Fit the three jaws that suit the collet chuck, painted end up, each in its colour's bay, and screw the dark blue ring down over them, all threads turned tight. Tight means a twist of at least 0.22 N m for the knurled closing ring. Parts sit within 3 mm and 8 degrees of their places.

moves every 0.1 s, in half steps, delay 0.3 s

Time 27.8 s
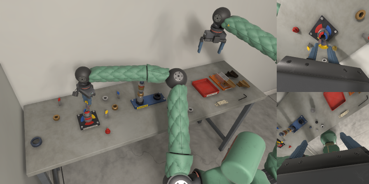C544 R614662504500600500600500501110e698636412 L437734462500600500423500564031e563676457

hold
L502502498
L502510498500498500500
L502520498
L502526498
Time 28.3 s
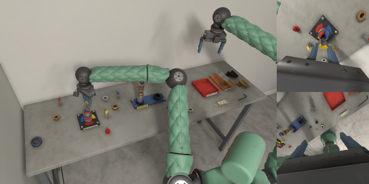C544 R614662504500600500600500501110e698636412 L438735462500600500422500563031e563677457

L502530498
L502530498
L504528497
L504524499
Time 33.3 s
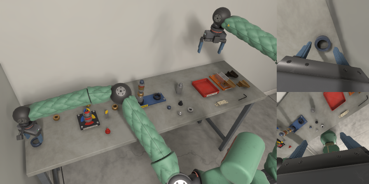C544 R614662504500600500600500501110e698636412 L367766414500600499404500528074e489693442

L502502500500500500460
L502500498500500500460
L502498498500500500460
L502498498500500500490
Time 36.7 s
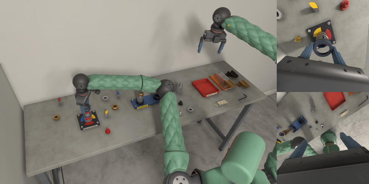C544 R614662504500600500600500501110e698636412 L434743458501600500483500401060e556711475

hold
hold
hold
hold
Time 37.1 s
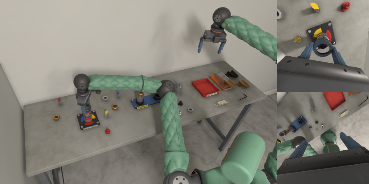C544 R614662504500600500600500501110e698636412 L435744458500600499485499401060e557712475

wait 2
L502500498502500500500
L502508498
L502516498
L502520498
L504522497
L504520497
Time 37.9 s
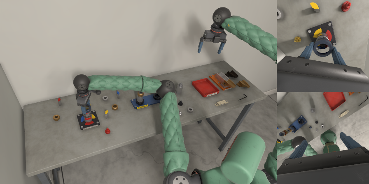C544 R614662504500600500600500501110e698636412 L435745458501600500485500401060e557712475

L502518498
L502516498
L502512498
L502508498
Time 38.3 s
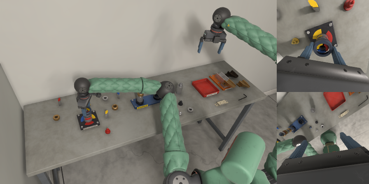C544 R614662504500600500600500501110e698636412 L435751458500600500485500401060e557715476

hold
L501498496
hold
hold
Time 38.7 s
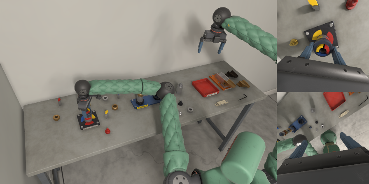C544 R614662504500600500600500501110e698636412 L435754459500600500485500401060e557717477

L501498496500526502500e504494499
L499496496500556502500
L499496496500582500500
L499496496500602500500e504468489
L499496496502612500500
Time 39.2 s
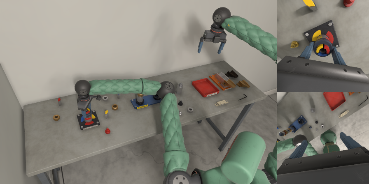C544 R614662504500600500600500501110e698636412 L435754459500600500471500404060e557716476

L499496496502614500500
L501496496502614500500e505456483
L501496496502614500500
L501496496500614500500e505454479
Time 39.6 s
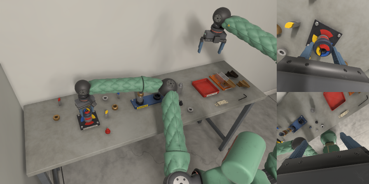C544 R614662504500600500600500501110e698636412 L435755459500600500413500451060e559708474

L501496496500612502500
L501496496500612502500e498452476
L501496496500610500500
L501496496502614500500
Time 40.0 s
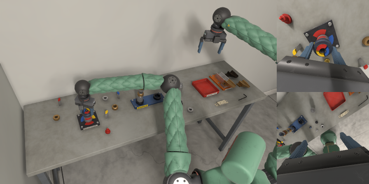C544 R614662504500600500600500501110e698636412 L435755458500600500406500535060e560696469

L501494496502612500500e493448467
L501494496500612502500
L501494496502612502500e488444459
L501494496502614500500
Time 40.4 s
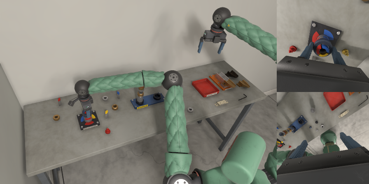C544 R614662504500600500600500501110e698636412 L435755458500600500465500594060e559684462

L501494496502612500500e481442452
L501494496502612500500
L501494496502614500500e471440444
L501494496502612500500
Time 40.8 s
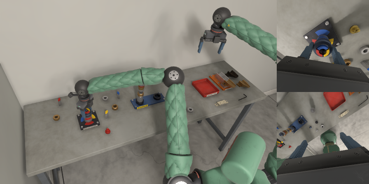C544 R614662504500600500600500501110e698636412 L435755458500600500548500588060e557671453

L501494496502612500500
L501494496500612500500e459448431
L501494496500612500500
L501494496502612500500
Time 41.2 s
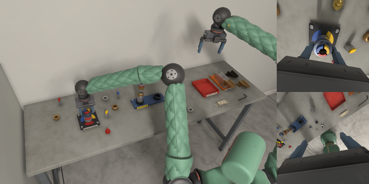C544 R614662504500600500600500501110e698636412 L435755459500600500598500521060e552657439

L501494496502612500500
L501494496500612500500
L501492496500612502500
L501492496502612500500
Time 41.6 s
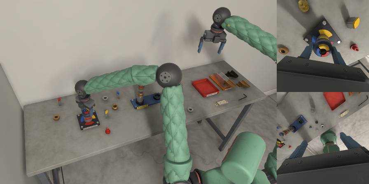C544 R614662504500600500600500501110e698636412 L435755458500600500579500439060e543644422

L501492496502610500500
L499492496502590500500
L502492498502564500510
L502492498502530502508
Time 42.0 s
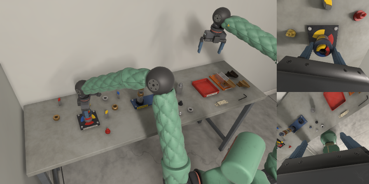C544 R614662504500600500600500501110e698636412 L435755458500600500506500400060e531636403

L502492498502494500500
L502492498502454500500
L502496498500422500500
L502498500500402500500
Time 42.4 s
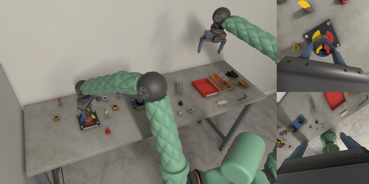C544 R614661504500600500600500501110e698636412 L435755458500600500468500405067e522634392

L502498500500388500500
L502498498500386500500
L501498496500382500500
L501496496500382500500
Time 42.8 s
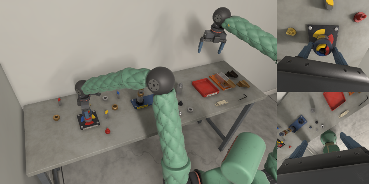C544 R614662504500600500600500501110e698636412 L435755458500600500530500405068e531636403

L502496498500382500500
L502498498500386500500
L502498498500384500500
L502496498500382500500
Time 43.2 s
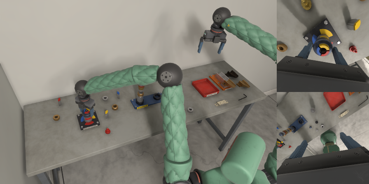C544 R614662504500600500600500501110e698636412 L435755458500600500593500464068e544645424

L502496498500380500500e524572575
L502498498500382498500
L501498496500386498500
L502498498500382500500e516578564
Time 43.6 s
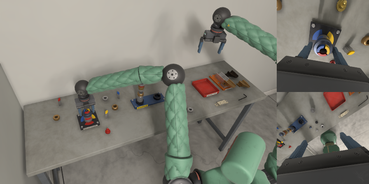C544 R614662504500600500600500501110e698636412 L435755458500600500586500551068e554659442

L502496498500382500500
L502496498500382500500e508576553
L502498498500382500500
L502496498500384498500e505572544
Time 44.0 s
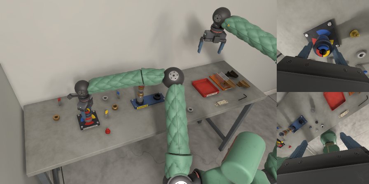C544 R614662504500600500600500501110e698636412 L435755458500600501515499599068e558673454

L502496498500388498500
L501496496500390498500e499564535
L502498498500390500500
L502496498500406500500e498552525
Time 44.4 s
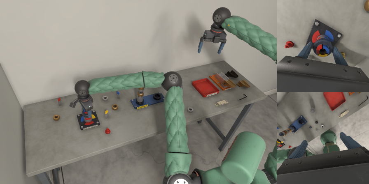C544 R614662504500600500600500501110e698636412 L435755458500600501433499574068e560687464

L502498498500428498500
L502496498500456498500
hold
hold
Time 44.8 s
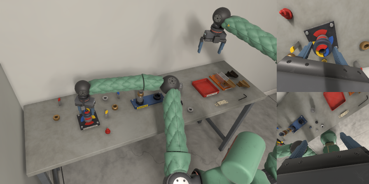C544 R614662504500600500600500501110e698636412 L435755458500600501400500507068e560699470

L504496497500508500460
L502496498500520502460
L502496498500548502460
L502496498500576500460e500470486
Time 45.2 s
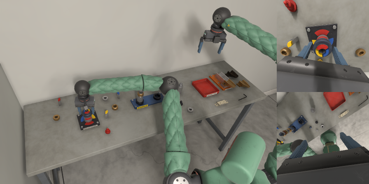C544 R614662504500600500600500501110e698636412 L435755458500600500400500494068e559702471

L502496498500596500490
L502496498500608500490
L502496498502614500490e498448472
L502496498502616500500
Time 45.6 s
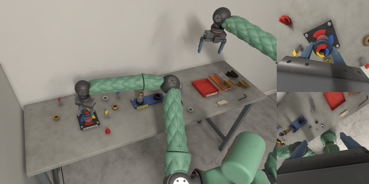C544 R614662504500600500600500501110e698636412 L435755458500600500407500537059e560697469

L502496498502618502500e495444466
L502494498502616502500
L504494497502616500500e488442459
L503494495502614500500
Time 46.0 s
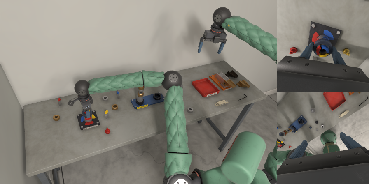C544 R614662504500600500600500501110e698636412 L435755458500600500469500595059e559685462

L503494495502618500500e480438448
L503494495502618500500
L503494495502618500500
L503494495500618500500e464440437
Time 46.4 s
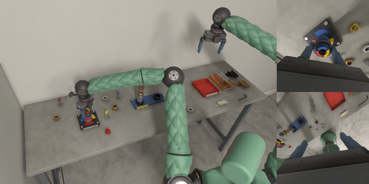C544 R614662504500600500600500501110e698636412 L435755459500600500554500584059e557671453

L501494496500616500500
L501494496500618500500
L501494496500616500500
L501494496500620500500
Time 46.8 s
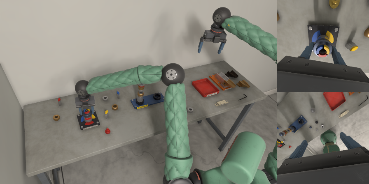C544 R614662504500600500600500501110e698636412 L435755459500600500600500509059e552656439

L501494496502618500500
L501492496502618500500
L499492496502620500500
L499492496502614500500
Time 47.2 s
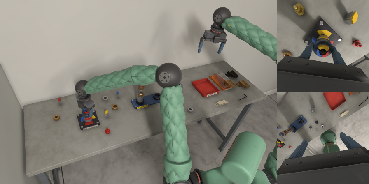C544 R614662504500600500600500501110e698636412 L435755458500600500578500437059e543644421

L499492496502598502500
L500492498502572502510
L500492498502534500509
L502492498502496500500
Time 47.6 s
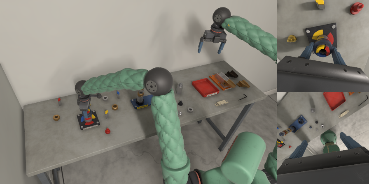C544 R614661504500600500600500501110e698636412 L435756458500600500490500401059e529636401

L504496499500458500500
L504498499500426500500
L502498500500402500500
L502496498500390500500
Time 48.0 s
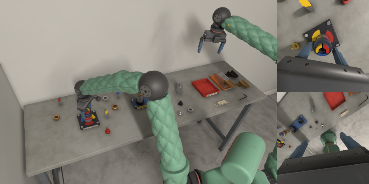C544 R614661504500600500600500501110e698636412 L435755458500600500474501403068e524634394

L502496498500384500500
L501498496500384500500
L501498496500384500500
L502496498500384500500
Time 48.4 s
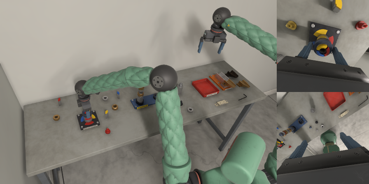C544 R614662504500600500600500501110e698636412 L435755458500600500549500413068e535638410

L502496498500384500500
L502498498500382498500e532570586
L502498498500382498500
L502498498500382500500
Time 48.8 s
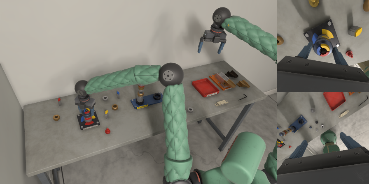C544 R614662504500600500600500501110e698636412 L435755458500600500599500483068e547649429

L502496498500384500500e523574569
L504496497500382500500
L502496498500382500500e513576561
L502498498498382498500
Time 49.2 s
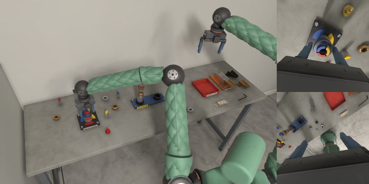C544 R614662504500600500600500501110e698636412 L435755458500600501575500566068e555663446

L501498496500384498500e504574550
L502498498500384500500
L502496498500386500500e502568542
L502496498500388498500
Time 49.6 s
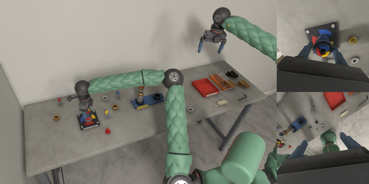C544 R614662504500600500600500501110e698636412 L435755458500600500494500600068e559678458

L501496496500388498500e497564533
L502498498500390500500
L502496498500404500500
L502496498500422498460e495542519
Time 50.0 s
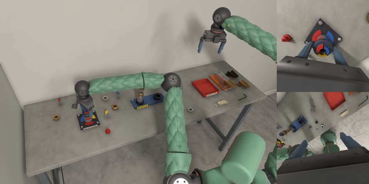C544 R614662504500600500600500501110e698636412 L435755458500600501420500559068e560691466

L502496498500456498460
L502496498500494500460
L499496496500536502490
L502496498500570502490
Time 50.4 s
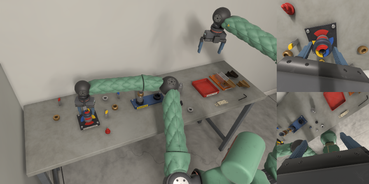C544 R614662504500600500600500501110e698636412 L435755458500600501400500497065e559701471

L502496498500592502490e502464484
L502496498500604502500
L502496498502612502500
L502496498502612502500e498450472
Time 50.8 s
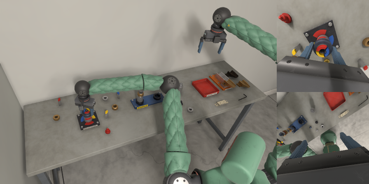C544 R614662504500600500600500501110e698636412 L435755458500600500403500523060e559699470

L502496498502614502500
L502496498502614502500e493444467
L502494498502614502500
L503494495502618500500e485440458
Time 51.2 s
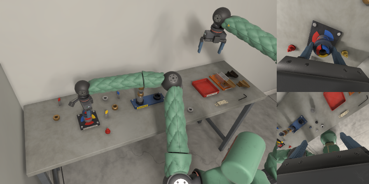C544 R614662504500600500600500501110e698636412 L435755458500600500461500592060e559687464

L503494495502620500500
L503494495502616500500e478440449
L503494495502616500500
L501494496502618500500
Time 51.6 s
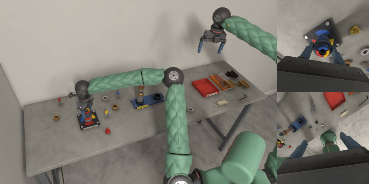C544 R614662504500600500600500501110e698636412 L435755459500600500547500588060e558673455

L501494496500618500500e462440435
L501494496500618500500
L501494496502616500500
L501494496502618500500
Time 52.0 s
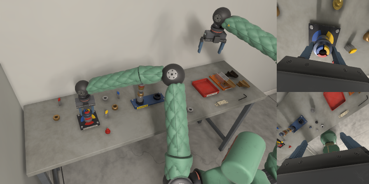C544 R614662504500600500600500501110e698636412 L435756459500600500598500518060e553659442

L501494496500616500500
L501494496500616500500
L501494496500616500500
L501492496500618500500
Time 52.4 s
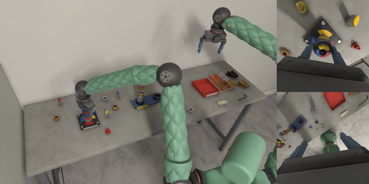C544 R614662504500600500600500501110e698636412 L435756458500600500576500435060e544645424

L501492496502604500500
L502492498502584500500
L502492498502556500500
L502492498502526500500
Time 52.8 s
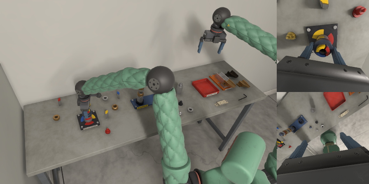C544 R614662504500600500600500501110e698636412 L435756458500600500508500400059e531637405

hold
hold
hold
hold
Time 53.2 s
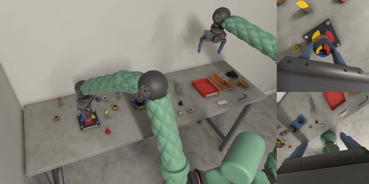C544 R614662504500600500600500501110e698636412 L435756458500600500464500407059e523634394

L501492496502490502510
L501492496502478502509
L502492498500452500500
L504498499500424498500
L502500500500402500500
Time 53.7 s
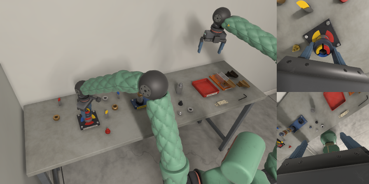C544 R614662504500600500600500501110e698636412 L435756458500600500466500406060e524634395

L502498498500388500500
L502496498500384500500
L501496496500384500500
L502496498500384500500
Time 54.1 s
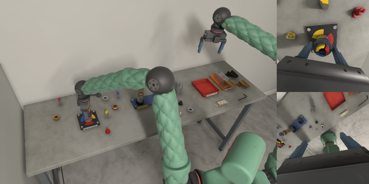C544 R614662504500600500600500501110e698636412 L435755458500600500520500402068e533637407

L502498498500384500500
L502498498500382500500
L502498498500382500500
L502496498500384500500
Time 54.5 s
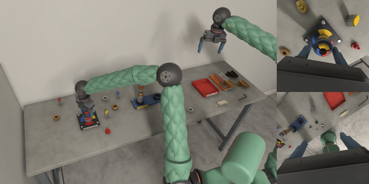C544 R614662504500600500600500501110e698636412 L435755458500600500588500453068e545647426

L502496498500386500500e521572570
L501496496500384500500
L501498496500382500500
L502498498500384498500e511576557
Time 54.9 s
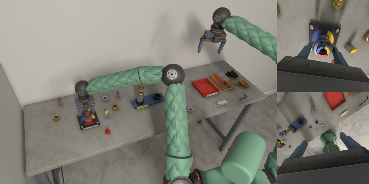C544 R614662504500600500600500501110e698636412 L435755458500600500591500541068e554661444

L502498498500384498500
L502496498500382500500e506572550
L502496498500382500500
L502496498500384500500e500570540
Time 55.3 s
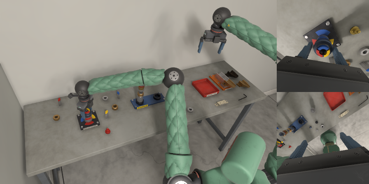C544 R614662504500600500600500501110e698636412 L435755458500600501526499597068e558675456

L502498498498386498500
L502496498500390498500e497564533
L502498498500392500500
L501496496500406500500e497550523
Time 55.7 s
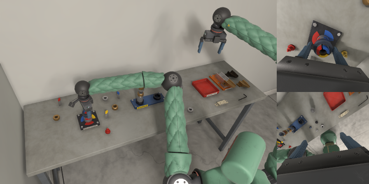C544 R614662504500600500600500501110e698636412 L435755458500600501449499586068e560689465

L502496498500426500460
L502496498500462500460
L502496498500500500460
L502496498500538500490
